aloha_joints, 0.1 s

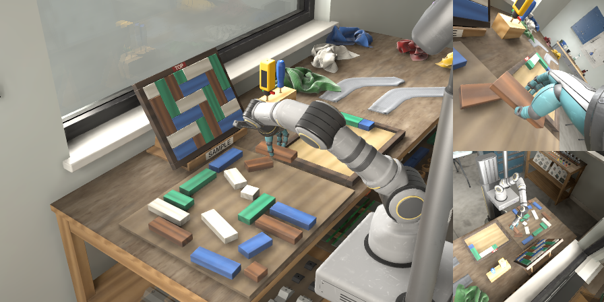R joints -40 45 -59 94 -5 50 83, 514 -144 93, 0 -9 -100, 6 -99 9, 36, tips 12 14 104, 18 63 105, 3 64 105. Torso joints 481. Base. Camera -294 1040 959, 55 -65 -52, -78 -63 -3
[-0.696, 0.783, -1.029, 1.640, -0.094, 0.878, 1.448, 0.45, 0.012, 0.014, 0.104, 0.018, 0.063, 0.105, 0.003, 0.064, 0.105, 0.481, 0.000, 0.000, 0.000]

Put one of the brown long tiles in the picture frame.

[-0.547, 0.791, -1.042, 1.665, -0.111, 0.747, 1.355, 0.27, 0.013, 0.028, 0.102, 0.018, 0.054, 0.104, 0.003, 0.059, 0.104, 0.481, 0.000, 0.000, 0.000]
